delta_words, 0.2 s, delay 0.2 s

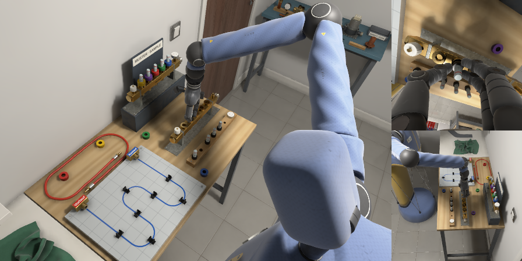R 67 983 963, 1 100 0, 23 0 97, 17, tips 0 -21 177, 15 19 178, -15 19 179. Camera 1118, 7 75 66, 100 -9 0

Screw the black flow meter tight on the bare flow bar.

R left 2 down 1 cw 26 close 17t500517493i500490496m500486495
